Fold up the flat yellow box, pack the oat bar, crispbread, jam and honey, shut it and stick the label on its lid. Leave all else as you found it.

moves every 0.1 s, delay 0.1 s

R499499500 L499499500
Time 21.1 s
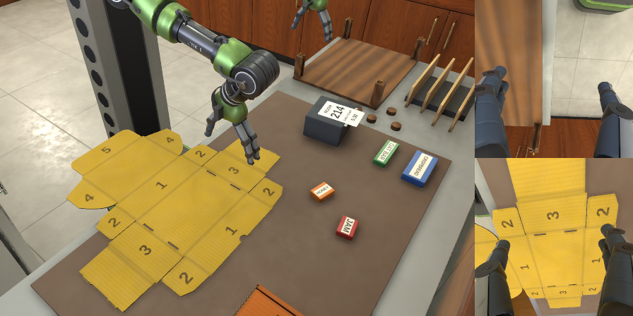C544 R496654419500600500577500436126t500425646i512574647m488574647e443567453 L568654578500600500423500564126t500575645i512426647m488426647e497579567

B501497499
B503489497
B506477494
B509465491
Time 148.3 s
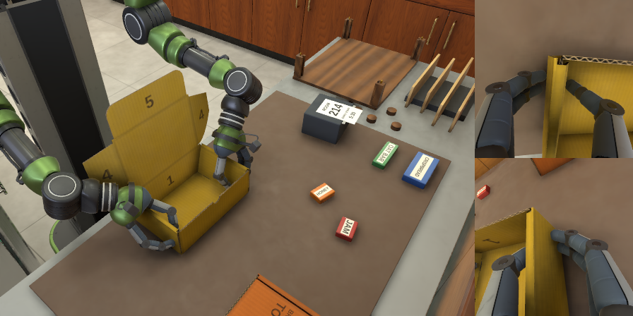C544 R465672360571563468438532428005t500485644i512504643m488511646e356606418 L499674407511597478437490423029t500525645i512481644m488477645e440606489

L499503502501499499500t500498500i500498502m500500501
L499502502t500494499i500501501m500503500
Lt500489497i500507499m500507499
Lt500490497i500506498
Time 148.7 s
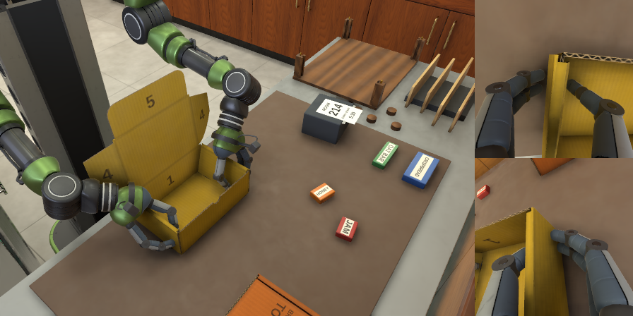C544 R465672361571563468438532428005t500485644i512504643m488511646e356606418 L499675407512597479437491423028t500525645i512481646m488479646e440606489

Lt500500501i500495501m500497501
Lt500499500i500499501m500499501
Lt500493498i500504499m500503499
L500500502t500486495i500511497m500510497
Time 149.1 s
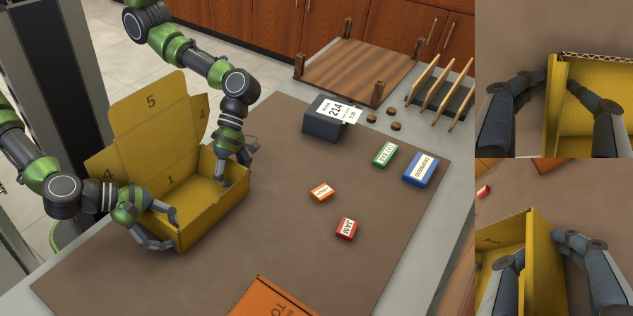C544 R465672361570563468438532428005t500485644i512504643m488511646e356606418 L499675407512597479437491423028t500525645i512481646m488480646e440606489

Lt500485495i500510497
Lt500483495i500510497m500508498
Lt500477491i500514495m500513496
hold
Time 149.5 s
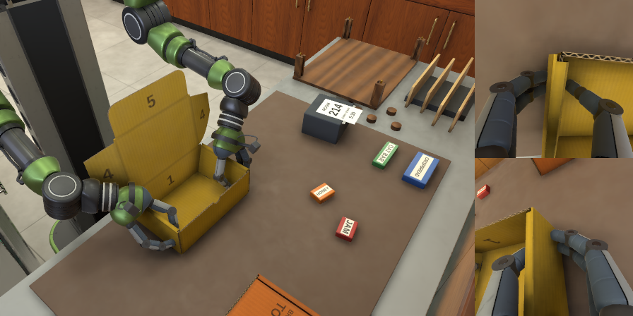C544 R465672361571563468439532428005t500485644i512504643m488511646e356606418 L499675407512597479437491423021t500522644i512484645m488484645e440606489

L500499502t500477491i500516494m500514495
R499499500 L500499502i500516494m500514495
Lt500483493i500516494m500514495
Lt500486494i500515494m500514495
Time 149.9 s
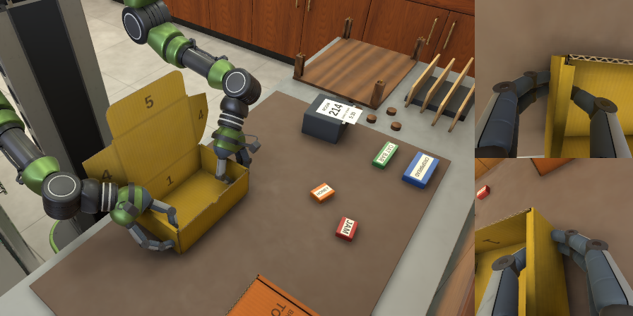C544 R465672360570563468438532428005t500486644i512504643m488511646e356606418 L499675408512597479438491422004t500511641i512490644m488489644e440606489

Rm500490496 Lt500488495i500515494m500513495
hold
L500499500t500487495m500513495
hold
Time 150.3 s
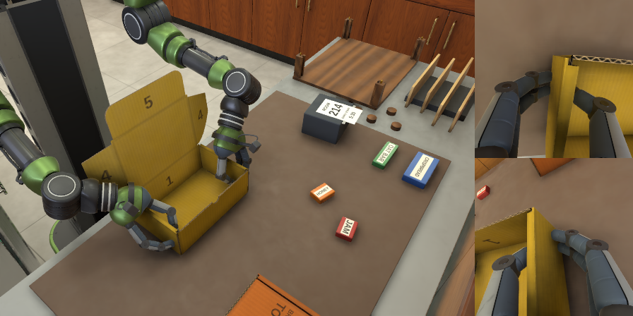C544 R465672360570563468438532428005t500486644i512504643m488511646e356606418 L499675408512597479438491422004t500512642i512491644m488490644e440606489

hold
Lt500485494i500515494m500513494
hold
L500499501498500501500
L500498502494500504500
L501497503490500506500
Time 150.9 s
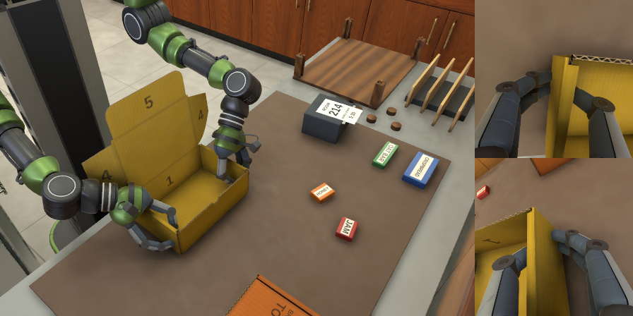C544 R465672360570563468438532428005t500486644i512504643m488511646e356606418 L500675408512597478438490423004t500512643i512491644m488490644e440606490

L501496503488500507500
L501496503487500508500
Rt500515494i500485492m500494498 L501497503487500508500
Rt500513494i500486492m500496498 L501497502489499507500
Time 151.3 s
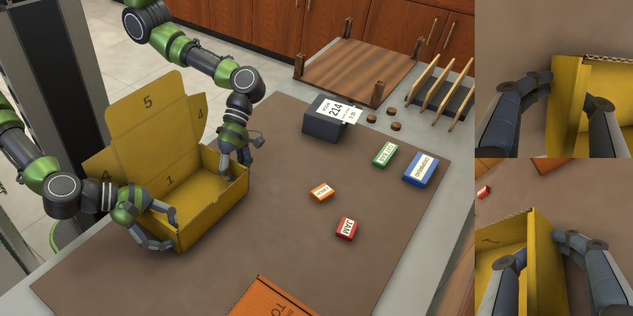C544 R465672360571563468438532428005t500486644i512504643m488511646e356606418 L500674408504594466439475425004t500513644i512492644m488490644e440606490

hold
Rm500495498 L500498501496500502500t500483491i500513494
hold
L499499501499500500500
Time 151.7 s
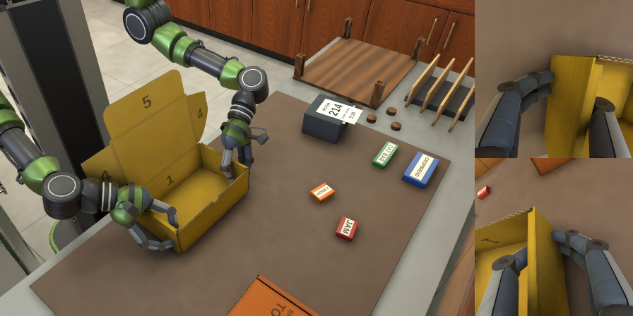C544 R465671360571563468438533428006t500486644i512504643m488512646e356606418 L500673409499591459441466427005t500514644i512493644m488491644e441606490

hold
hold
hold
L498499500t500490496i500506498m500506498
L498500500500499499500t500500501i500501500m500501500
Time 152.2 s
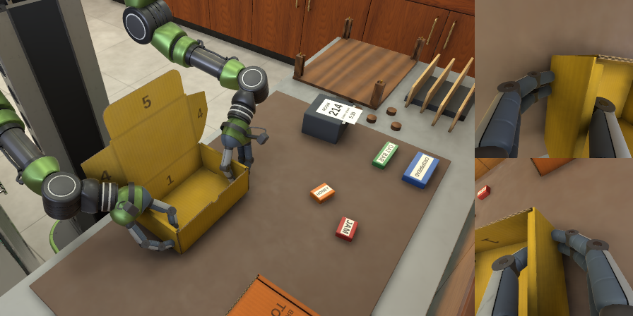C544 R465672360571563468438533428006t500486644i512504643m488512646e356606418 L500673409500591459441466427005t500514644i512493644m488491644e441606490

L497500499t500502500i500499500m500499500
L497500499499499498500t500503500i500497500m500497500
L498498499495498495500t500502499
L499495499490496492500
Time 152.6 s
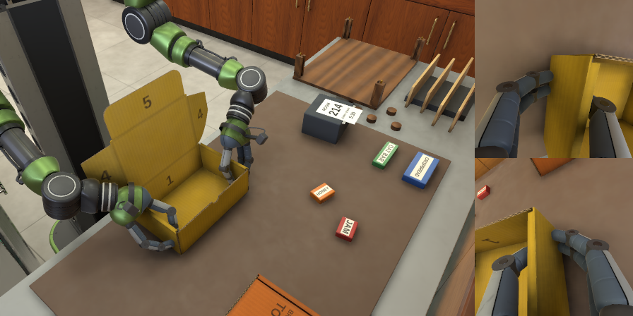C544 R465672360571563468438533428006t500486644i512505643m488512646e356606418 L500673408502591458441467426011t500517645i512490645m488488644e439606491

L501493499486494489500t500500499
L502493499484493489500t500499500i500501499m500502499
L501494499484492489500i500502499
L501496499483492490500m500503499
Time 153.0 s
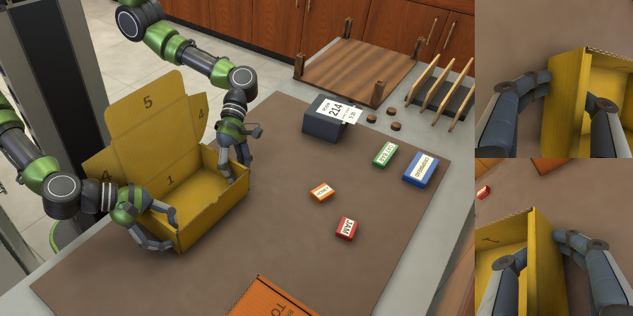C544 R465672360571563468438533428006t500486644i512505643m488512646e356606418 L500671408514583446441463428012t500517644i512489644m488486644e432606495

Rt500515493i500484491m500493497 L501497499483491491500t500499500i500501500m500504499
Rt500517492i500482490m500491496 L501498500483491492500
Rt500520491i500481489m500489496 L500498500483491492500m500506498
L500499499483492492500t500503501i500499502m500497501
